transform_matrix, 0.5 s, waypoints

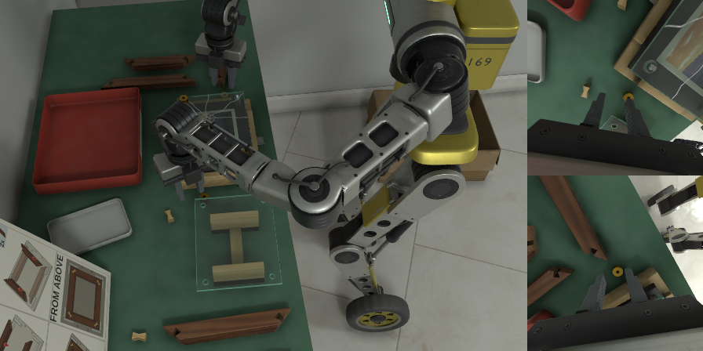R 461 -87 902, 1 0 -100, -96 28 -1, 34. L 514 248 902, 0 0 -100, -88 -48 0, 34. Base. Camera 359 918 1834, 0 -61 -80, -100 0 0
right matrix: -0.285 -0.959 0.006 0.461 -0.959 0.285 0.001 -0.087 -0.003 -0.006 -1.000 0.902; gripper: 0.034
left matrix: 0.481 -0.877 0.000 0.514 -0.877 -0.481 0.002 0.248 -0.002 -0.001 -1.000 0.902; gripper: 0.034
base: 0.000 0.000 0.000

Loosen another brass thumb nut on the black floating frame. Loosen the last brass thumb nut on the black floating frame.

right matrix: -0.925 -0.379 0.000 0.488 -0.379 0.925 0.004 -0.078 -0.002 0.004 -1.000 0.946
left matrix: -0.349 -0.937 0.000 0.516 -0.937 0.349 -0.002 0.237 0.002 -0.001 -1.000 0.949
